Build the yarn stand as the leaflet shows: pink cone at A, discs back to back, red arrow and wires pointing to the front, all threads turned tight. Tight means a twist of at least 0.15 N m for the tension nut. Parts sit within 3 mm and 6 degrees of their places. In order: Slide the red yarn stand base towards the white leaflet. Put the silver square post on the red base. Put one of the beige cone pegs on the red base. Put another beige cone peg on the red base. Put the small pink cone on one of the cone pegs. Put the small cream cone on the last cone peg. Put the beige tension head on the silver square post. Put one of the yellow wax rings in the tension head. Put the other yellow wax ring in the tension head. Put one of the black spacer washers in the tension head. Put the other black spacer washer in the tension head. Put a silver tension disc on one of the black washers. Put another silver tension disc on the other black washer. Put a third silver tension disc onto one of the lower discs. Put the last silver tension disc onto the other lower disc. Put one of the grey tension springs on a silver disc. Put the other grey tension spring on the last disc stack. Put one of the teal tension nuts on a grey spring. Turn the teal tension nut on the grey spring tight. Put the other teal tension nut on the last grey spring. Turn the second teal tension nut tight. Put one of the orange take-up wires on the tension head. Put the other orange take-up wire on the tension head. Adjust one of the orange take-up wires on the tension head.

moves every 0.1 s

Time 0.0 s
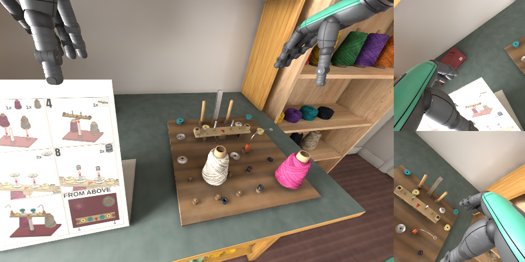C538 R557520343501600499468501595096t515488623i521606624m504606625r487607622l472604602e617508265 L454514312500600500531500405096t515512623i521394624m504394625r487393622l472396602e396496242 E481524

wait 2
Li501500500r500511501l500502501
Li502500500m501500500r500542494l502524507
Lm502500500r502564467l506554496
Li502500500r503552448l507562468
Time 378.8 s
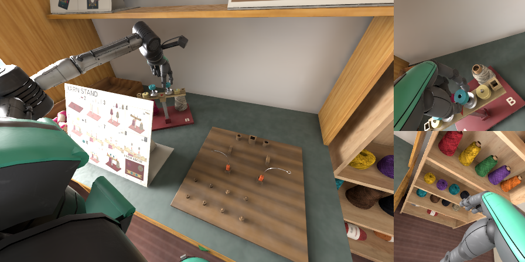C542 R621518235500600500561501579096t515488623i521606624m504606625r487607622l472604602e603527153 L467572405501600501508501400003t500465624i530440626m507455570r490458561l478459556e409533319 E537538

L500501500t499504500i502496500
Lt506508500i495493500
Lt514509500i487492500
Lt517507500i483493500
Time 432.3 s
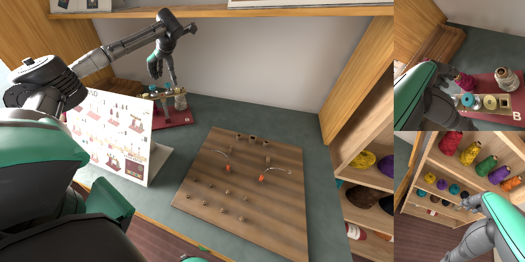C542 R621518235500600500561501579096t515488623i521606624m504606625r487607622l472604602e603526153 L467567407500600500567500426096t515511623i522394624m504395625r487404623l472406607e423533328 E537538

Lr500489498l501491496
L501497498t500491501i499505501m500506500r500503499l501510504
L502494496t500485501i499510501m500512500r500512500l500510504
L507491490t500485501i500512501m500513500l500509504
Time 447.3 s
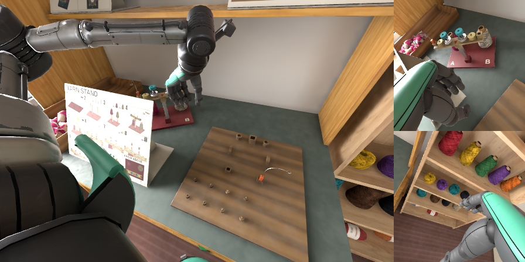C542 R621518235500600499561501579096t515488623i521606624m504606625r487607622l472604602e603527153 L496565354515599506566494425026t515473624i521432625m504433625r488432622l472430609e420512323 E537538

L541526473500527505500
L541527473500528505500e529489510
L542529472500527505500e534488510
L543530471500527505500e539490510
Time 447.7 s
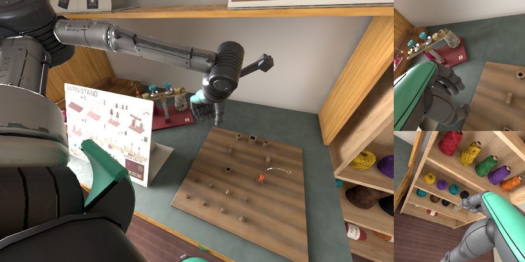C542 R621518235500600499561501579096t515488623i521606624m504606625r487607622l472604602e603527153 L512576343508600502534499406026t515473624i521432625m504433625r488432622l472430609e432508327 E537538

L543532471500526504500e543495510
L544532471500525504500e547497509
L543533471500522504500
L543535471500520503500
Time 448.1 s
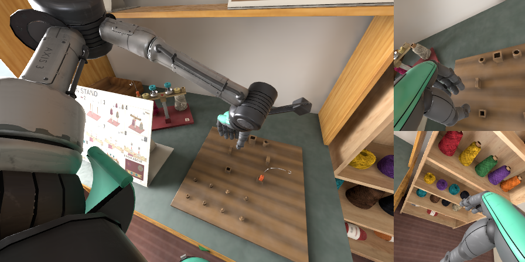C542 R621518235500600499561501579096t515488623i521606624m504606625r487607622l472604602e603526153 L528588331501600500503500400026t515473624i521432625m504433625r488432622l472430609e451506330 E537538

L542536472500517502500
L540538473500514502500e553515501
L535539476500509501500e552516497
L529538480
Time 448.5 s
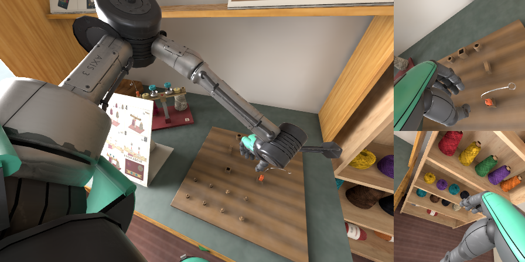C542 R621518235500600499561501579096t515488623i521606624m504606625r487607622l472604602e603526153 L543603321498600500486500401026t515473624i521432625m504433625r488432622l472430609e472511330 E537538

L519530487
L510521493
L503510498
hold
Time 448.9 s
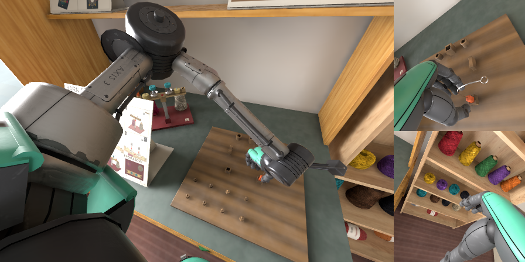C542 R621518235500600499561501579096t515488623i521606624m504606625r487607622l472604602e603527153 L546611318499600500486500401026t515473624i521432625m504433625r488432622l472430609e481517329 E537538

L500500500
hold
hold
L500505500499501499500
L499509500
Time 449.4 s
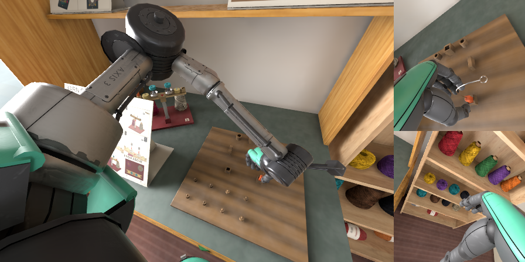C542 R621518235500600500561501579096t515488623i521606624m504606625r487607622l472604602e603527153 L547612318500600499486499401026t515473624i521432625m504433625r488432622l472430609e480518330 E537538

L499512500
L500511500
L500508500
L500503500
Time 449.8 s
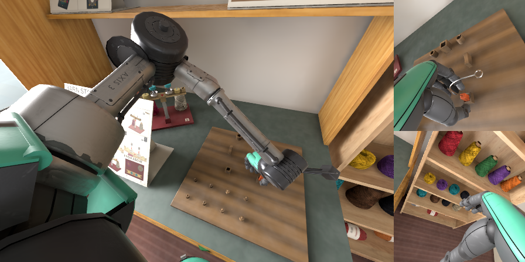C542 R621518235500600500561501579096t515488623i521606624m504606625r487607622l472604602e603527153 L546616318500600499485499401026t515473624i521432625m504433625r488432622l472430609e481520330 E537538

hold
Lt500499500i500502500m500503499r500503500l500503500
Lt500497500i500504500m500505499r500505500l500505500
Lm500505500r500505500l500506500
Lt500497500i500504500m500504500r500505500l501506500
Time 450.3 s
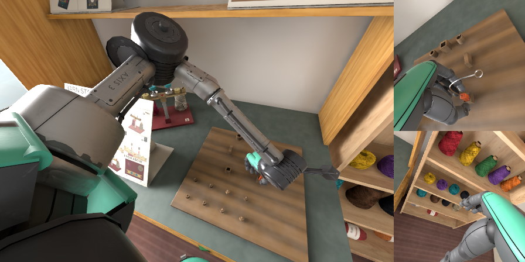C542 R621518235500600500561501579096t515488623i521606624m504606625r487607622l472604602e603527153 L546616318500600499485499401019t515471624i521436625m505437625r488437622l472435609e481520330 E537538

Lt500497500i500504500m499504500r500505500l501506500
Lt500497500i500504500m499505500r500505500l500506500
Lt500497500i500504500r500506500l500506500
Lt500497500i500504500m500504500r500506500l500506500
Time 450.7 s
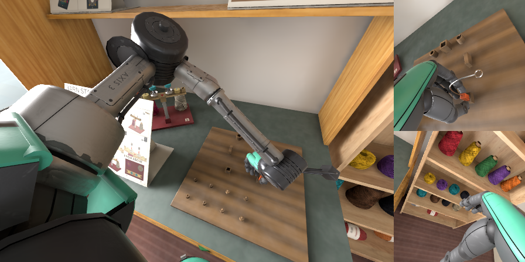C542 R621518235500600500561501579096t515488623i521606624m504606625r487607622l472604602e603527153 L546616318500600499485499401011t515468624i521440625m504442625r487443622l472442610e481520330 E537538

Lt500497500i500505500m500505500r500506500l500506500
Lt500496500i500505500m500505500r500505500
Lt500496500i500505500m500505500
Lt500499500i500501500m501500500r500503500l500501500
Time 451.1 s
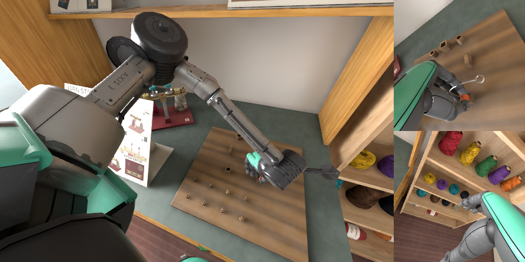C542 R621518235500600500561501579096t515488623i521606624m504606625r487607622l472604602e603527153 L546616318500600499485499401004t515465624i521444626m504448625r487449622l472447610e481520330 E537538

Lt500495498i500503498m501500499
Lt501494498i500504498
Lt501492498i500506498m500502499r500501500l500502500
Lt501494499r500502500
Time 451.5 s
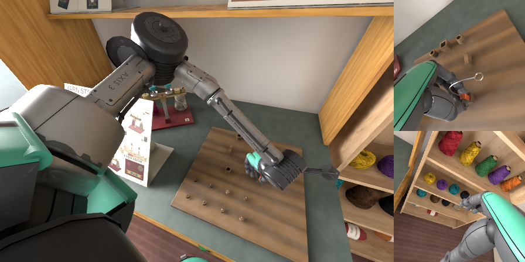C542 R621518235500600500561501579096t515488623i521606624m504606625r487607622l472604602e603527153 L546616318500600499485499401003t515463624i521443626m504448624r487451622l472448610e481520330 E537538

hold
Li499507498
hold
hold
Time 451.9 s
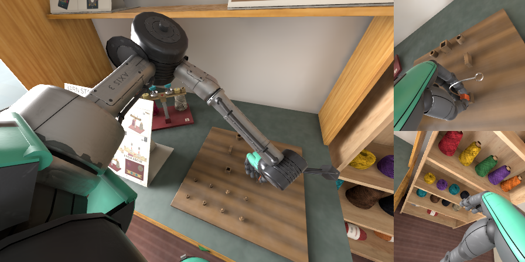C542 R621518235500600500561501579096t515488623i521606624m504606625r487607622l472604602e603527153 L546616318500600499485499401002t515464624i521443626m504449624r487452622l472449610e481520330 E537538

L500494500
L499487500e497490499
L498477503
L494472508
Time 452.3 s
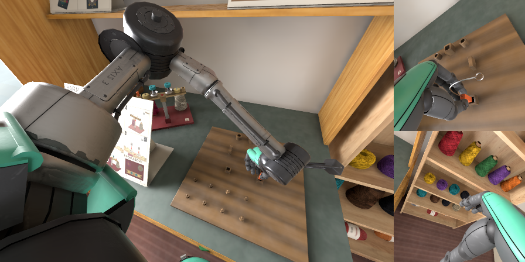C542 R621518235500600500561501579096t515488623i521606624m504606625r487607622l472604602e603526153 L546610319500600499485499401002t515464624i521444626m504449624r487452622l472449610e480517330 E537538

L486467519500502500500
L478466530500504500500e454480504
L472467538500507500500e440489505
L470470541499510500500e430501504
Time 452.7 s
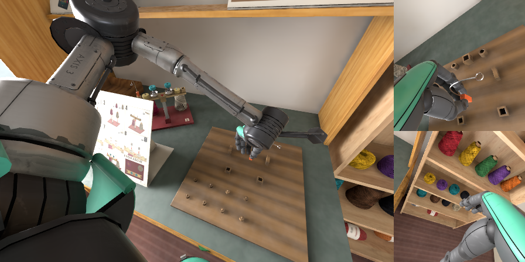C542 R621518235500600500561501579096t515488623i521606624m504606625r487607622l472604602e603527153 L537597331500600499479499402002t515464624i521444626m504449624r487452622l472449610e462510332 E537538

L468474543499513500500e423518502
L467475545499515499500e425520494
L466478546500517499500e430524488
L467479546500518499500e438521483
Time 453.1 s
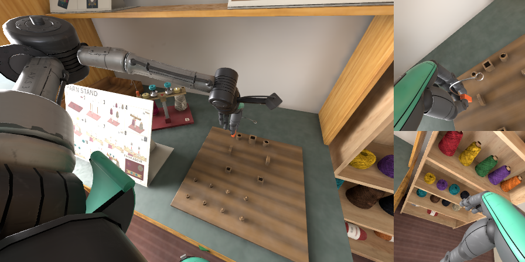C542 R621518235500600500561501579096t515488623i521606624m504606625r487607622l472604602e603526152 L525587349501600498458499409002t515464624i521444626m504449624r487452622l472450610e433517330 E537538

L466480546500519500500
L466480546500519499500
L466481547500519499500
L466482548500519499500
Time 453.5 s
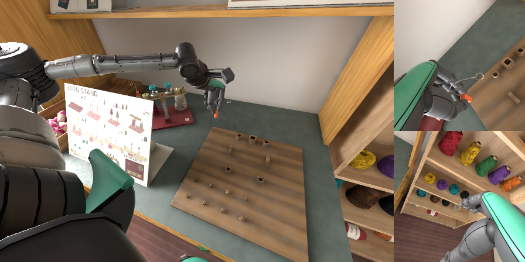C542 R621518235500600500561501579096t515488623i521606624m504606625r487607622l472604602e603526153 L512580368502600497437499423002t515464624i521444626m504449624r487452622l472449610e415525323 E537538

L466483548500519499500
L466484547500518499500
L466484547500516500500
L466485547500515500500
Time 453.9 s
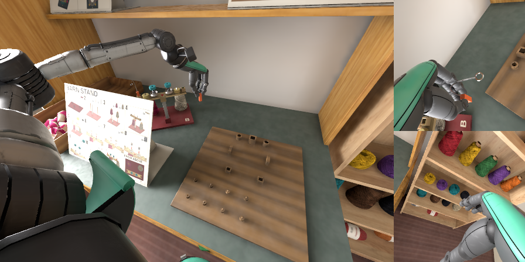C542 R621518235500600500561501579096t515488623i521606624m504606625r487607622l472604602e603526153 L498573387502600496420499439002t515464624i521444626m504449624r487452622l472449610e412527321 E537538

L466487548500513500500e515492509
L466489547500510500500e519490512
L468492543500506500500
L473496537500503500500
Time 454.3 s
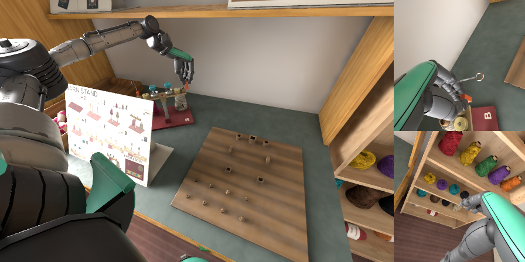C542 R621518235500600500561501579096t515488623i521606624m504606625r487607622l472604602e603527153 L485570405502600494414499450002t515464624i521444626m504449624r487452622l472449610e419524325 E537538

L481502526
L489504515
L495504505
hold
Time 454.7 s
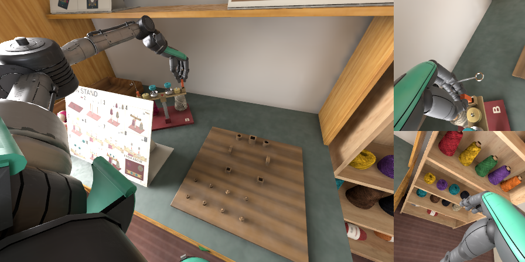C542 R621518235500600500561501579096t515488623i521606624m504606625r487607622l472604602e603527153 L481571411502600495413499450002t515464624i521444626m504449624r487452622l472449610e424524328 E537538

L500500500
hold
Lt502495498
hold
L501501500500498500500
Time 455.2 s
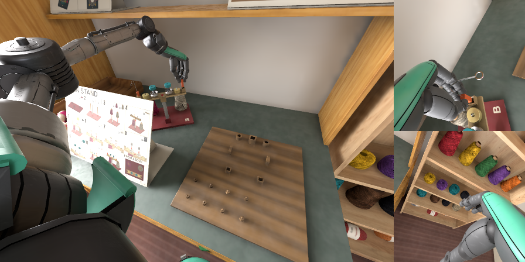C542 R621518235500600500561501579096t515488623i521606624m504606625r487607622l472604602e603527153 L481571411501600495413499450002t515464624i521444626m504449624r487452622l472449610e424524328 E537538

L501502500499497500500
L500503500
L500503500
L500503500
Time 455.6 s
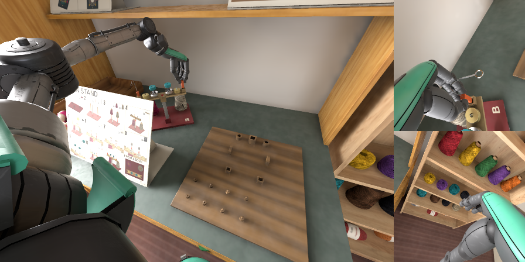C542 R621518235500600500561501579096t515488623i521606624m504606625r487607622l472604602e603527153 L482572411501600494415498448002t515464624i521444626m504449624r487452622l472449610e424525328 E537538

L500503500
L500503500
L500503500
L500504500
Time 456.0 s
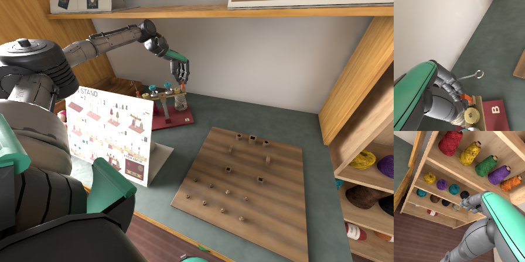C542 R621518235500600500561501579096t515488623i521606624m504606625r487607622l472604602e603527153 L482573411501600494415498448002t515464624i521444626m504449624r487452622l472449610e424525328 E537538

L500505500
L499506500
L499506500
L500504500
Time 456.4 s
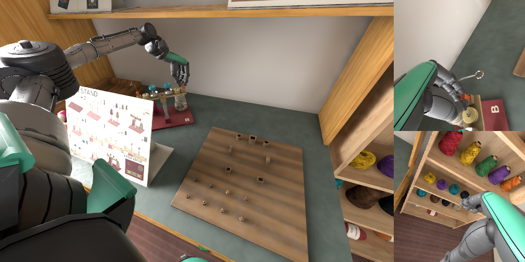C542 R621518235500600500561501579096t515488623i521606624m504606625r487607622l472604602e603527153 L481576411502600494415498448002t515464624i521444626m504449624r487452622l472449610e423526328 E537538

hold
L500500500
hold
hold
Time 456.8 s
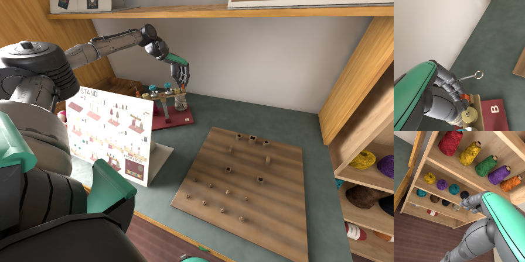C542 R621518235500600500561501579096t515488623i521606624m504606625r487607622l472604602e603527153 L482576411502600494415498448002t515464624i521444626m504449624r487452622l472449610e424526328 E537538

L500500499500502500500
L501500497500503500500
L501500497500504500500
L501499497500504500500
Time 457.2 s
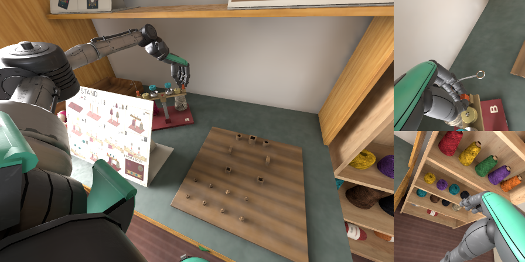C542 R621518235500600500561501579096t515488623i521606624m504606625r487607622l472604602e603527153 L482576410501600494413498451002t515464624i521444626m504449624r487452622l472449610e424526328 E537538

hold
hold
L500500500500499500500
hold
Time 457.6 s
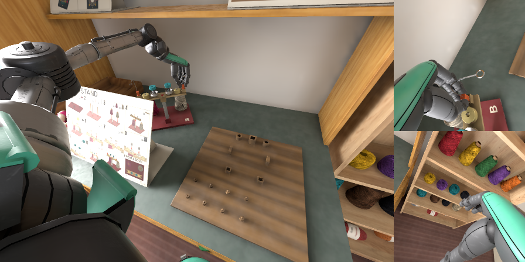C542 R621518235500600500561501579096t515488623i521606624m504606625r487607622l472604602e603527153 L482576410501600494412498453002t515464624i521444626m504449624r487452622l472449610e424526328 E537538

hold
hold
Lt501497500i500504499
Lt501500500i500501500
Lt500501500i500499500m500499500r500499500l500499500
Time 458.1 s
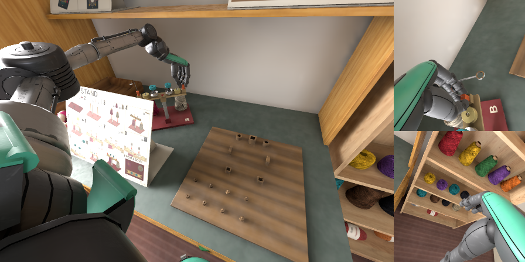C542 R621518235500600500561501579096t515488623i521606624m504606625r487607622l472604602e603527153 L482576410501600494412498452004t515465624i521443626m504449624r487452622l472449610e424526328 E537538

Lt500502500i500498500m500498500r500498500l500498500
Lt500502500i500497500m500497500r500497500l500497500
Lt500503500i500497500m500496500r500496500l500496500
Lt500506500i500493500m500490501r500492500l500489500
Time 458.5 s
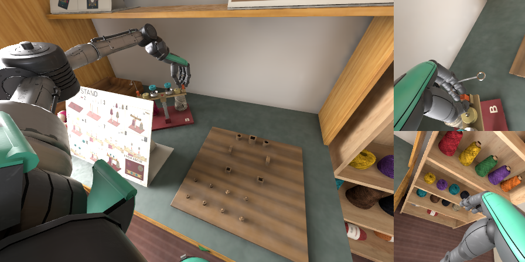C542 R621518235500600500561501579096t515488623i521606624m504606625r487607622l472604602e603527153 L482576410501600494412498452010t515468624i521440626m504446624r487449622l472446610e424526328 E537538

Lt500504500i500494499m500490501r500487500l500490500
Lt500502500i500496499
Lr500492500l500494500
Lm500498500
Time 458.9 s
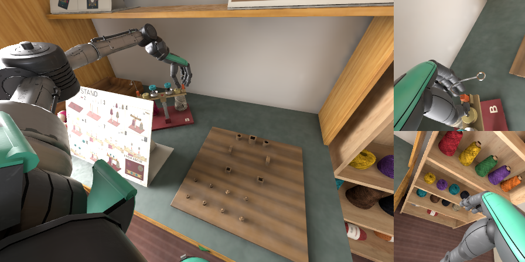C542 R621518235500600500561501579096t515488623i521606624m504606625r487607622l472604602e603527153 L482576410501600494412498452020t515471624i521435625m504437625r487436622l472435610e424526328 E537538

hold
L500497500t500505500i500495500m500494500r500494500l500493500
L499492500t500507500i500493500m500493500r500493500l500492500
L500481500i500494500
